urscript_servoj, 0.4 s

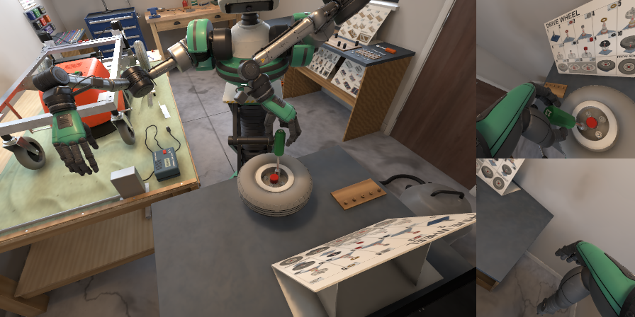R joints 64 52 -23 66 72 -87 -29, 583 -436 281, 0 0 -100, 89 46 0, 95, tips 15 -8 124, 21 102 126, 4 102 125, -12 103 122, -27 100 104. L joints 132 15 -126 98 101 -92 140, 472 103 254, 2 -1 -100, -32 -95 0, 39, tips 15 -20 125, 24 -74 126, 7 -74 126, -10 -40 66, -22 -39 60. Torso joints 319. Base. Camera 1016 50 690, -72 -11 -69, -8 99 -7
servoj([1.1233, 0.9021, -0.4011, 1.1579, 1.2502, -1.5165, -0.5058]) # right
rq_move(2) # right
set_thumb([0.015, -0.008, 0.124]) # right
set_index([0.021, 0.102, 0.126]) # right
set_middle([0.004, 0.102, 0.125]) # right
set_ring([-0.012, 0.103, 0.122]) # right
set_little([-0.027, 0.100, 0.104]) # right
servoj([2.3052, 0.2602, -2.1990, 1.7179, 1.7694, -1.6122, 2.4429]) # left
rq_move(151) # left
set_thumb([0.015, -0.020, 0.125]) # left
set_index([0.024, -0.074, 0.126]) # left
set_middle([0.007, -0.074, 0.126]) # left
set_ring([-0.010, -0.040, 0.066]) # left
set_little([-0.022, -0.039, 0.060]) # left
set_torso([0.319])
set_base([0.000, 0.000, 0.0000])

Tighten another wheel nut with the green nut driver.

servoj([1.1213, 0.9041, -0.3994, 1.1627, 1.2521, -1.5175, -0.5033]) # right
set_thumb([0.015, -0.009, 0.124]) # right
set_index([0.021, 0.102, 0.125]) # right
set_little([-0.028, 0.102, 0.104]) # right
servoj([2.2003, 0.1507, -2.2061, 1.4104, 2.0507, -1.8219, 2.8149]) # left
set_thumb([0.015, -0.019, 0.125]) # left
set_ring([-0.010, -0.039, 0.066]) # left
set_little([-0.021, -0.039, 0.060]) # left
set_base([0.000, 0.000, -0.0003])
